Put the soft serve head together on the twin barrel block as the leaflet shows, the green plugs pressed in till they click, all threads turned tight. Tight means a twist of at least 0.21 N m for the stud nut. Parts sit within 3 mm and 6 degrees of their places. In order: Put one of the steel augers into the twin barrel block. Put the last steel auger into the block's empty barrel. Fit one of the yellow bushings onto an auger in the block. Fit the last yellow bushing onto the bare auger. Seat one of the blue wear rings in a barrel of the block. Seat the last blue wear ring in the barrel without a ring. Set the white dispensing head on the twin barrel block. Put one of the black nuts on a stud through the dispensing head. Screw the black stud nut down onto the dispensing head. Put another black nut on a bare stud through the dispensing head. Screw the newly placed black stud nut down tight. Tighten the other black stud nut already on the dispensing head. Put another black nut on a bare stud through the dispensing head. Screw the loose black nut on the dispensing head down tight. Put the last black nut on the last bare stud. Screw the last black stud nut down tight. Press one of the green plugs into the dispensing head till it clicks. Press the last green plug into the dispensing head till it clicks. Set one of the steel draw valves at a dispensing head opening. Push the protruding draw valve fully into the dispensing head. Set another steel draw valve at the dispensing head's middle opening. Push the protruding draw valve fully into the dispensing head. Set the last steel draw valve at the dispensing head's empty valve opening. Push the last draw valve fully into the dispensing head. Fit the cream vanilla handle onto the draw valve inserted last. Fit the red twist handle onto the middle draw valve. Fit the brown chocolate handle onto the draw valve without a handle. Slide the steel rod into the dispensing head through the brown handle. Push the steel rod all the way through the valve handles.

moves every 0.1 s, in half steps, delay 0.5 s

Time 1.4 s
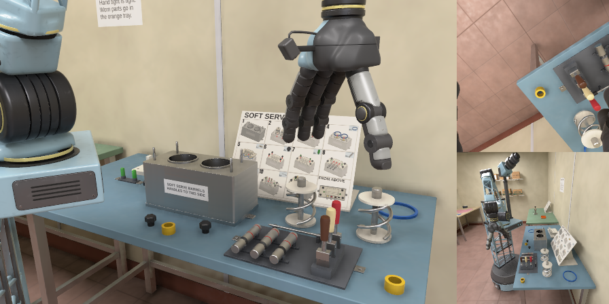C516 R541538393500600500462500593152t500408676i530590678m500590678r470590678e442412410

hold
R500496500
R500484500e500484500
R500470500e500468500
R500456500e500456500
R500448500e496454502
R500446500e496454502
R500452500e499456502
R500458500e500458500
R500460500e501458498
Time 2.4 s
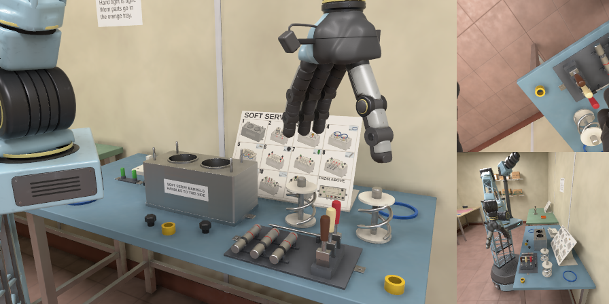C516 R541533393500600500462500593152t500408676i530590678m500590678r470590678e442407410

R500458500e500456500
R500456500e500456500
R500456500e500456500
R500458500e501456498
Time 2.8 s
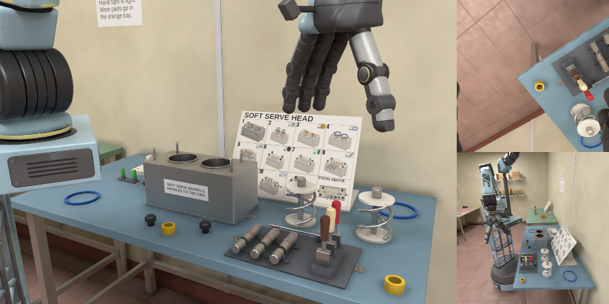C516 R541523393500600500462500593152t500408676i530590678m500590678r470590678e441398410

R500464500e504458498
R500478500e505468496
hold
hold
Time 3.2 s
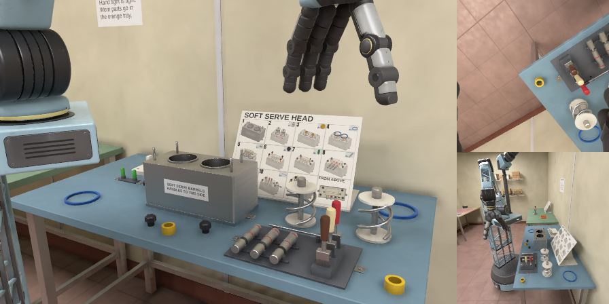C516 R542515393500600500462500593152t500408676i530590678m500590678r470590678e441391410

hold
hold
hold
Ri500502499r500502499
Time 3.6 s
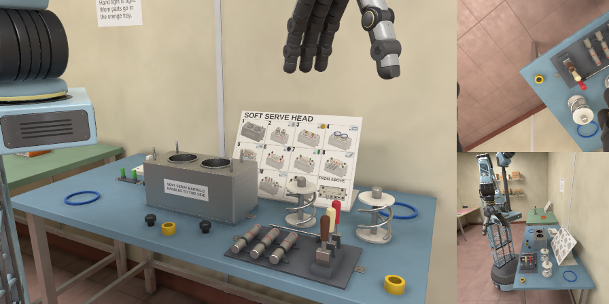C516 R542508393500600500462500593152t500408676i530590678m500590678r470590678e442382410

Ri500509496r500509496
Ri500517491r500517491
Ri500522488r500522488
Ri500519488r500519488
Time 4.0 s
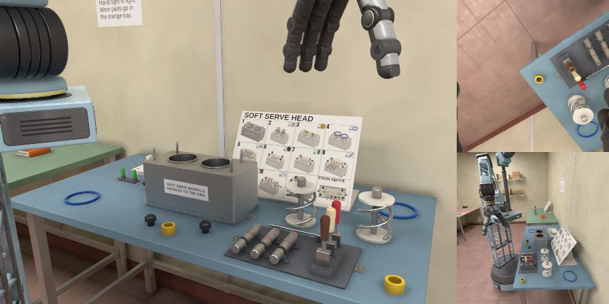C516 R541508393500600500462500593152t500408676i530590678m500590678r470590678e442382410

Ri500516489r500516489
Ri500512491r500512491
hold
hold
R512514519500506500500t500503500m500498500
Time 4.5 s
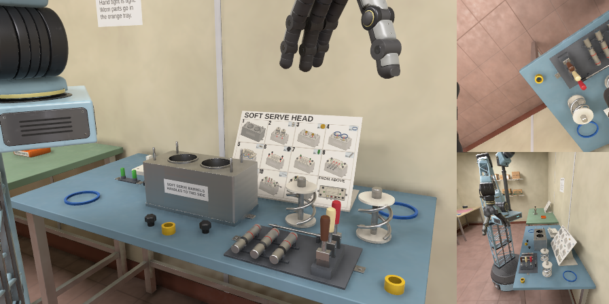C516 R541508393500600500462500593152t500407676i530610668m500590678r470610668e442382410

R523530538500512500500t500506500m500494500
R532542551500514500500t500509500m500491500
R533542554500516500500t500510500m500490500
R531540552500516500500t500510499m500490499
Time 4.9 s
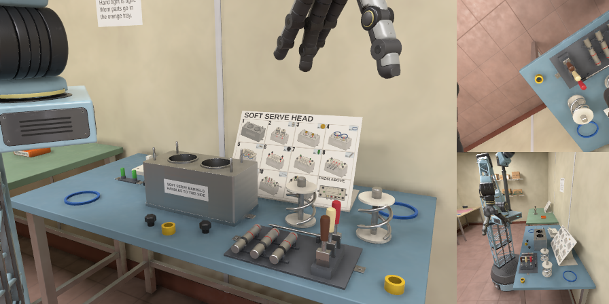C516 R541508393500600500462500593152t500407676i530623658m500590678r470623658e442382410

R531540552501516498500t500508499m500490499
R531542552501514498500t500507500m500490500
R530542550501514498500t500506500m500490500
R532542551500516500500t500507500m500490500
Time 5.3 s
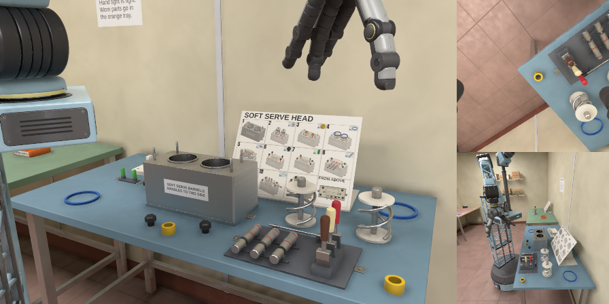C516 R546514400500600500470500595143t500415676i530623659m500582679r470623659e449385410

R533542554500516500500t500508500m500489500
R531542552501514498500t500508500m500489500
R532540551501514498500t500508500m500489500
R532540551501516498500t500508500m500489500
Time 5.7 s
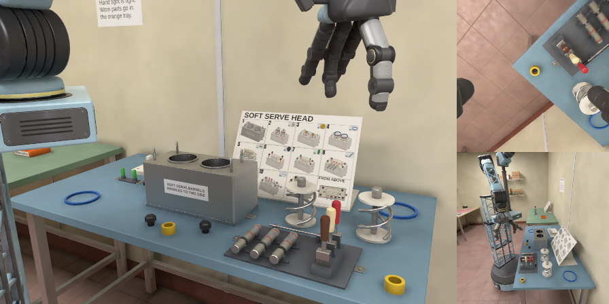C516 R552523411500600501481499598120t500425676i530623659m500569678r470623659e458389411

R531542552501516498500t500509499m500489500
R531542552501516498500t500509499m500488500
R529540551500516500500t500509500m500490500
R531542552500514500500t500509500m500495500
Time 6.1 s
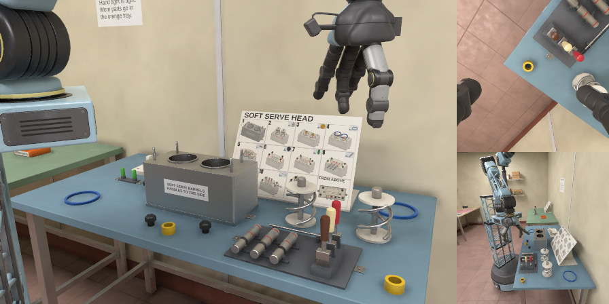C516 R559532422500600501492499600098t500434676i530623659m500555678r470623659e468394415

R531542552501514498500t500510500m500496500
R531542552501516498500t500511500m500498500
R531540552501516498500t500512500
R532542551501514498500t500506499i500501499m500489498r500501499
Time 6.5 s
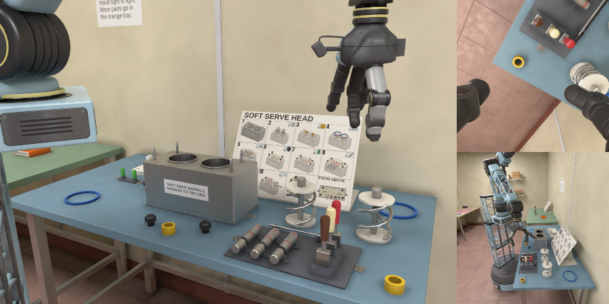C516 R566540433500600502504498600075t500443676i530623659m500541678r470623659e477400419

R532542551501514498500t500501500i500502498m500499500r500502498
R532540551501516498500t500501500m500502500
R531542552501516498500t500503501i500503497m500505501r500503497
R531542552501516498500t500503500
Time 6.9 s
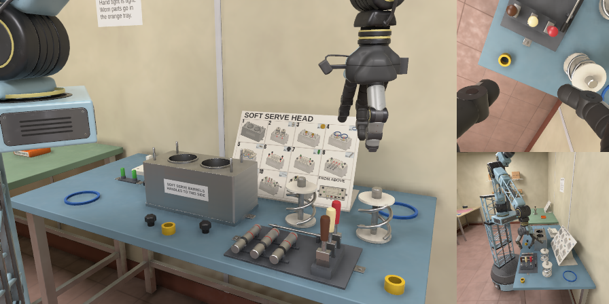C516 R572549444500600502516498599059t500455676i530623659m500537678r470623659e486406425

R531542552501516498500t500502500
R529542551500514500500
R529540551501514498500
R532540551499516497500
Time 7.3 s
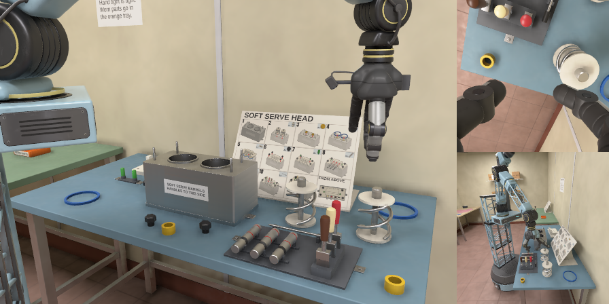C516 R579558454500600503527497596052t500459676i530622659m500535678r470622659e494414432

R530540550499516497500
R527540548501514498500
R524532541501512498500
R514518523
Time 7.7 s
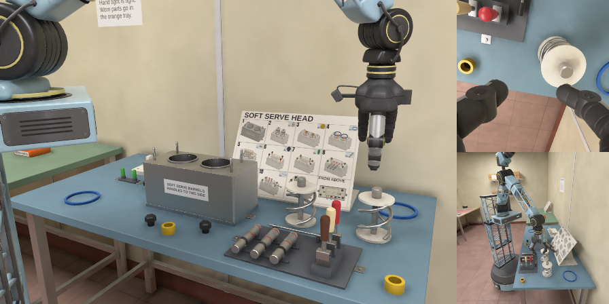C516 R584565464500600503536497593052t500461676i530622659m500536678r470622659e500420438

hold
hold
hold
R502520497t500502500i500503497m500498500r500503497
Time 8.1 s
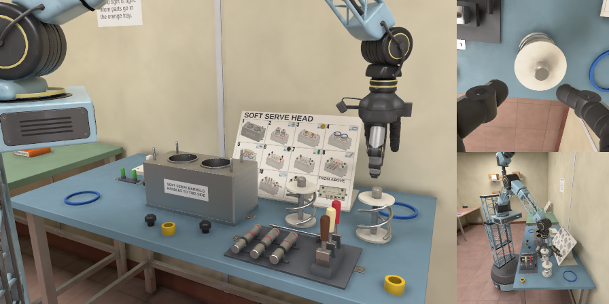C516 R591575475501600503547497588052t500461676i530622659m500536678r470622659e507431447

R503540495t500505500m500495500
R503548492t500508500m500491500
R502542497t500511500i500503497m500490500r500503497
R498536499t500512500m500489500
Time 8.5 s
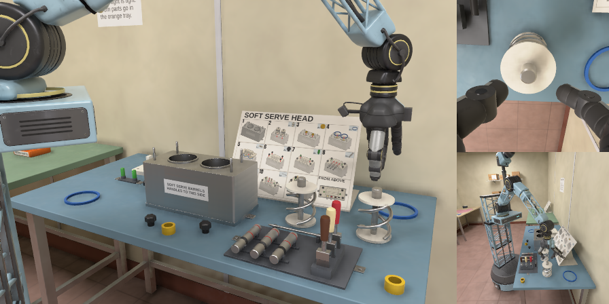C516 R592576477502600503549497587052t500461676i530622659m500536678r470622659e507432448

R499534502t500512500m500489500
R500522500t500503499i500503497m500495498
Rt500511496i500501499m500483493r500501499
Rt500520492i500498502m500470486r500498502
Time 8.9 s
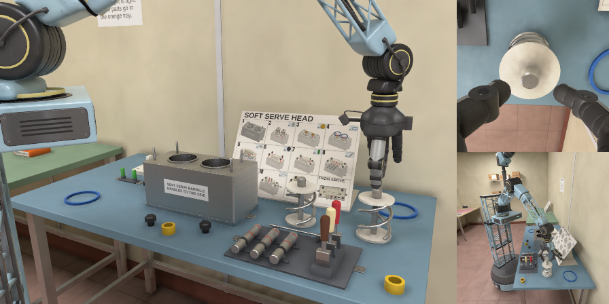C516 R593584476502600503549497587040t500467676i530622660m500530678r470621660e510437448

Rt500527488i500495504m500462480r500494505
Ri500493505r500493506
Rt500527488i500493505m500462480r500492506
Rt500526488i500492505r500494504
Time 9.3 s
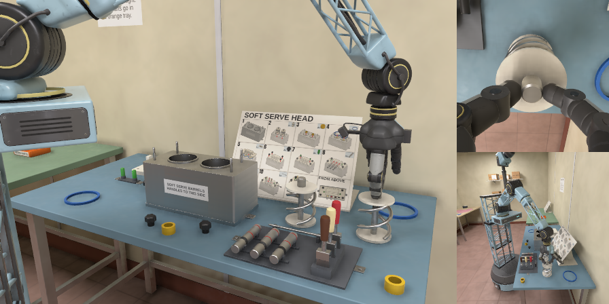C516 R593589476502600503549497587021t500476676i530620661m500520677r470621661e512440449

Ri500492505r500495503
Ri500492505r500496503
R500496500i500493504m500463480r500494503
hold
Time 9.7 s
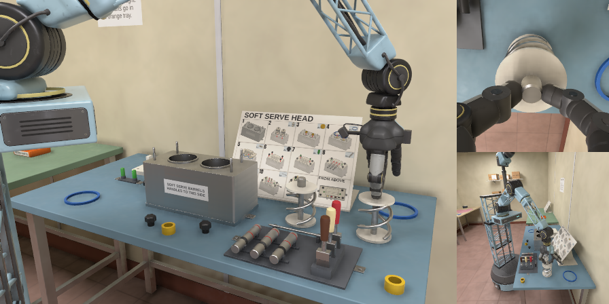C516 R593589476502600503549496587016t500478675i530613666m500518676r470614666e512440449

Rt500525489i500496502m500464481r500500499
hold
Ri500497501
R499484502
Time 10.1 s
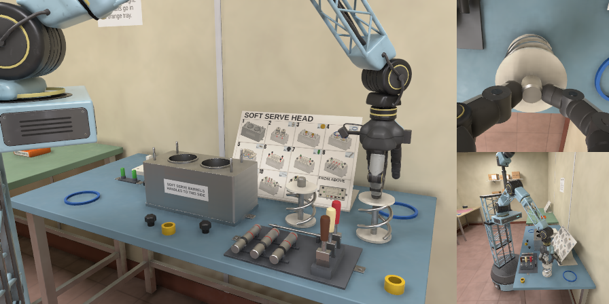C516 R593589476502600503549496587016t500478675i530604672m500518677r470608670e512440448

R497462501i500497501
R490442505i500497501
R474434512
R454430521
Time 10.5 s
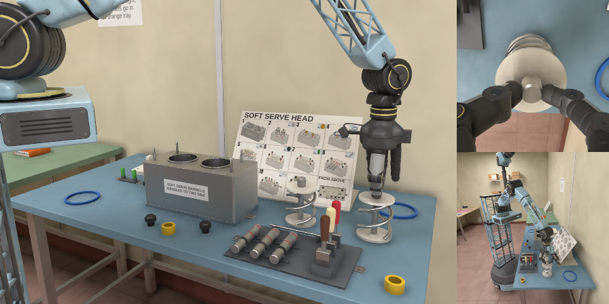C516 R593589476502600503549496587016t500478675i530600674m500518677r470601675e512440448

R438422527
R429416531
R425414533
R424416535
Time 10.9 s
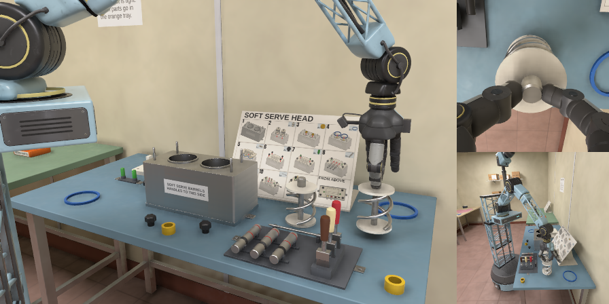C516 R590580477502600503549496587016t500478675i530595676m500518677r470601674e508432448

R420420537
R414430538
R408442541
R401454544
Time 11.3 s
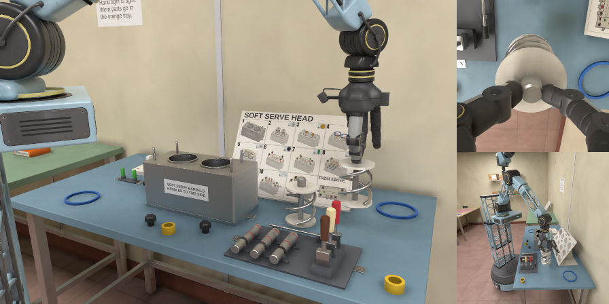C516 R579566482503600503549496587016t500478675i530595676m500518677r470601674e499420450

R397462547
R396468548
R396470548502500501500
R397472547
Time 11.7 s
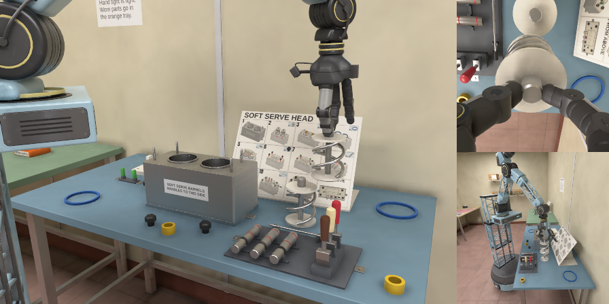C516 R559549491503600503549496587016t500478675i530595676m500518677r470601674e480401453

R396470546
R396470548
R396472548
R395478547
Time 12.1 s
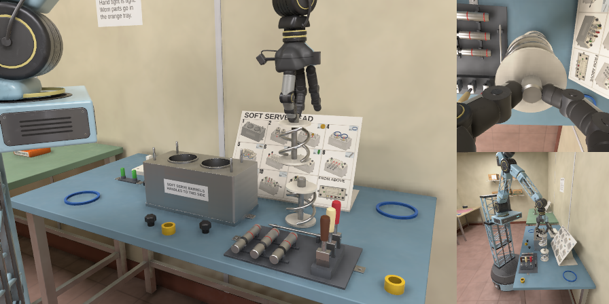C516 R538542501503600503549496587016t500478675i530595676m500518677r470601674e465391457

R395484547
R401504544
R411532541
R428552532
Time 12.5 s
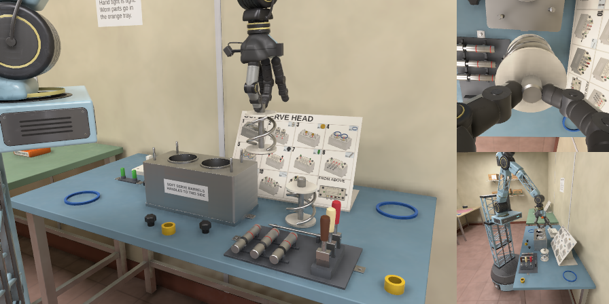C516 R516537510503600504549495587016t500478675i530595676m500518677r470601674e451384459

R450552523
R471534512
R488516504m500465482
hold
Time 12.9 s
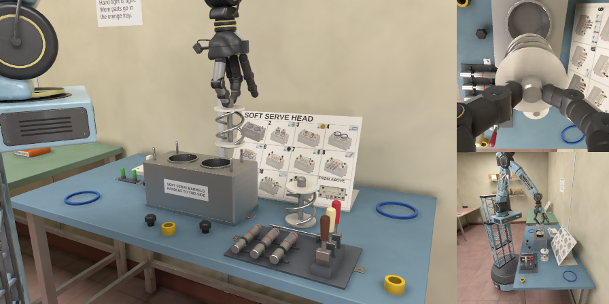C516 R498537518503600503549495587016t500478675i530595676m500518677r470601674e442381461

hold
hold
hold
hold
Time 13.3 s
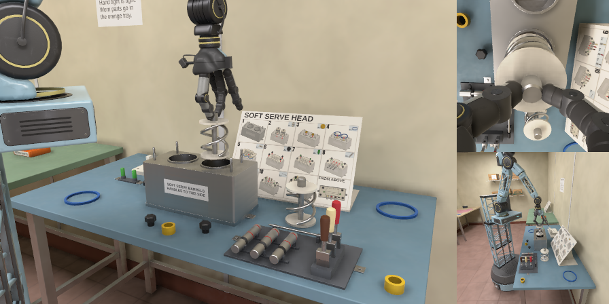C516 R488546523503600503549496587016t500478675i530595676m500518677r470601674e444383467

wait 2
R501514498
R499530497
R498538499
R500536500
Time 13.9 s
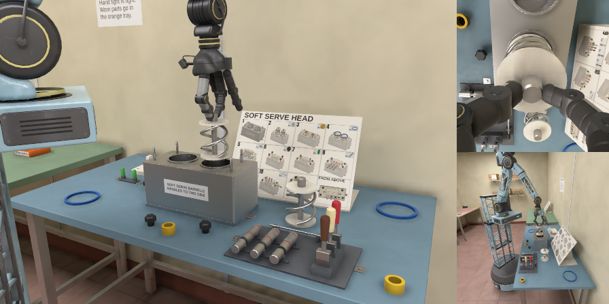C516 R488546523502600504549496587016t500478675i530595676m500518677r470601674e444383467

R498548499501502498500
R499566497
R500584500500500500500
R498594499
R498590499
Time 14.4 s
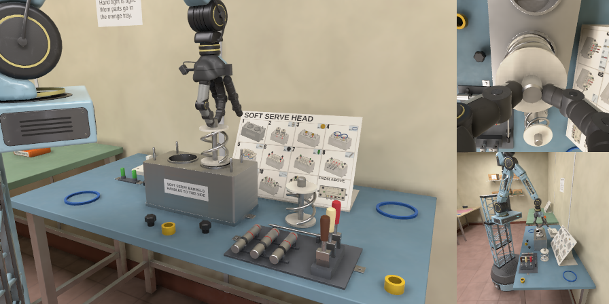C516 R488552523502600503549496587016t500478675i530595676m500518677r470601674e449386471

R498580499
R498564499
R499548497
R499526497t500523489m500465483
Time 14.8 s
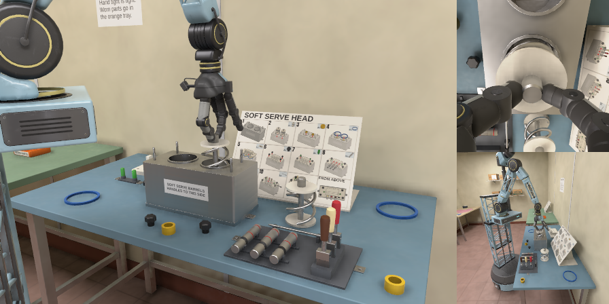C516 R488565523503600504549495587016t500478675i530595676m500518677r470601674e456392478

hold
hold
hold
R498500499t500517493m500474489r500505497
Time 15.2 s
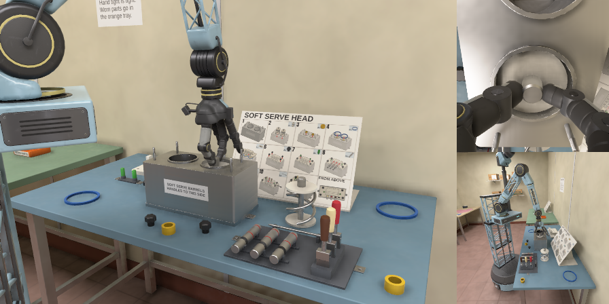C516 R489583523502600504549496587016t500479675i530595676m500518677r470601674e466405492

R498498499498502499500t500506498m500491497r500502499
Rt500499500m500499500r500500501
Rm500500499
Rt500499500m500500499
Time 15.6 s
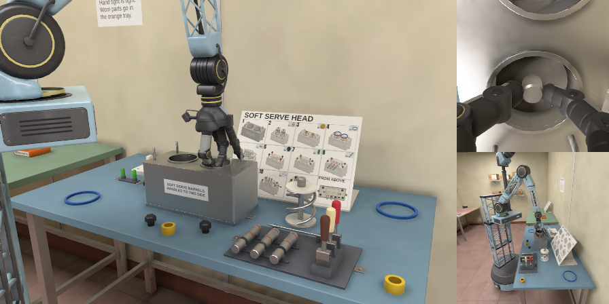C516 R489585523503600504549495587016t500479675i530595676m500518677r470601674e467406493

R498498499t500498500m500500499r500501500
R498496499t500496500i500505497m500503500r500505497
R500488500t500491500i500513493m500507500r500510494
R500468500t500485500i500517491m500512500r500513491
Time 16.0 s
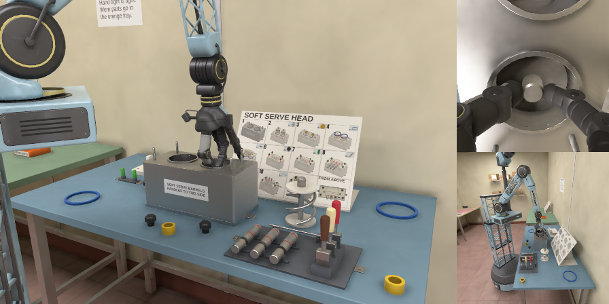C516 R488585522503600503550495587019t500478675i530595676m500520678r470601675e466405494

R503448499502498501500t500481500i500520488m500512500r500511492
R516436493t500487500i500516489r500509493
R536434485t500496500i500510492r500510492
R561440474t500501500i500505495r500508493
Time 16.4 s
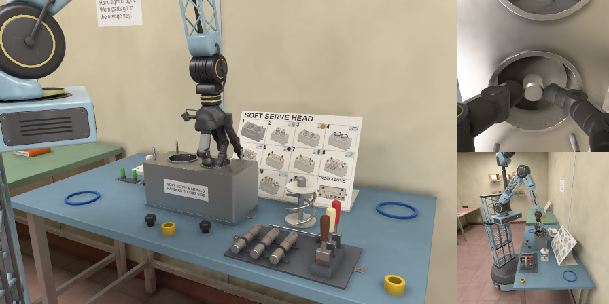C516 R488584522503600503550496587026t500475675i530600673m500524678r470606672e465405493

R581450468499500502500i500503497
R597472462i500505496r500502498
R603496461i500503497r500505496
R603514461i500503497
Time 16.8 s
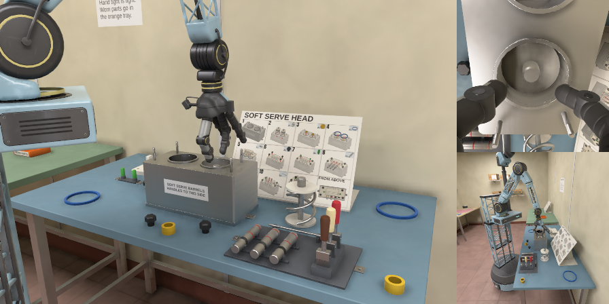C516 R492572521503600504549495587053t500459675i530622660m500536678r470619662e462397482

R604522459r500502498
R604526459
R601528460
R597528462498500499500
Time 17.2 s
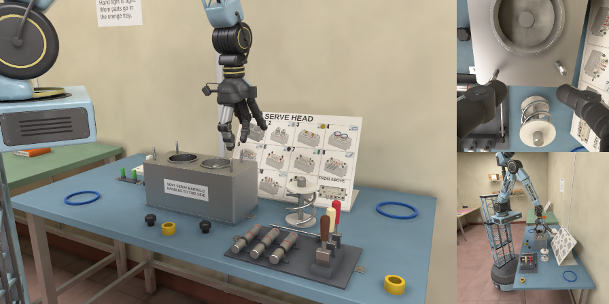C516 R510566514502600504549496587052t500460675i530623658m500536678r470622659e468396470

R592524463
R576520470
R557514477
R531508489
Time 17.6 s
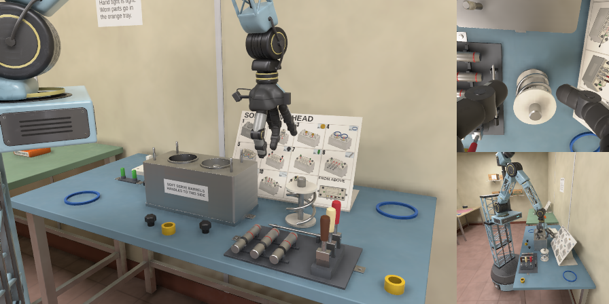C516 R532571506502600504549496587052t500460675i530624657m500536678r470625657e481405464

hold
R499500502500500500500
hold
hold
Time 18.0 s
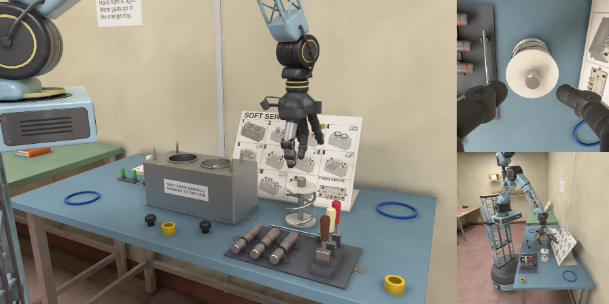C516 R548575500502600503549497587052t500460675i530624657m500536678r470625657e490412460

R500522500m500499500
R499542502t500504500m500495500
R500550500t500508500m500492500
R500544500t500511500m500490500
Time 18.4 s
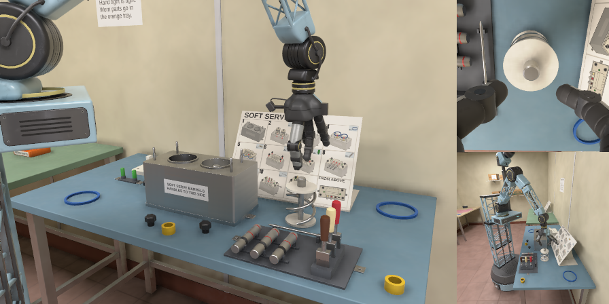C516 R549576499502600503549497587052t500460675i530624657m500536678r470625657e491413459

R500538500t500511500m500489500
R500536500t500511500m500489500
R502522501501500498500t500511500m500496500
Rt500504500m500495500
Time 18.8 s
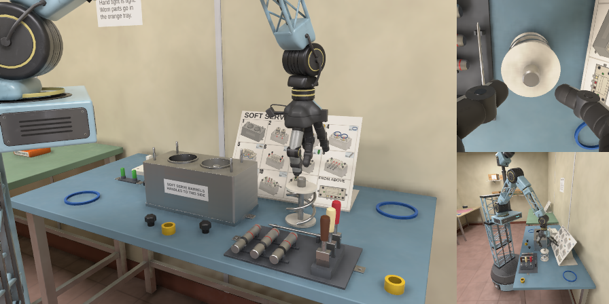C516 R549582500501600503549497587045t500464675i530624657m500532678r470625657e495417461

Rt500503499i500499501m500493498r500499501
Rt500512495i500494505m500476490r500494505
Rt500522490i500493506m500464481r500493506
Rt500524489i500492506m500464480r500492506
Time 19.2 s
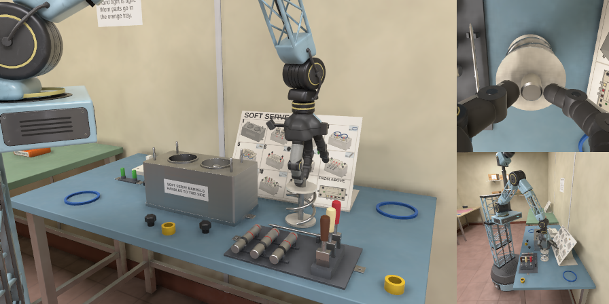C516 R549589499501600503549497587023t500475675i530624657m500521678r470625657e497421463

R500494500t500525489i500492506m500464481r500492506
R500476500t500524490i500492506r500492506
R497452501i500492505r500492505
R485436505i500492505r500492505
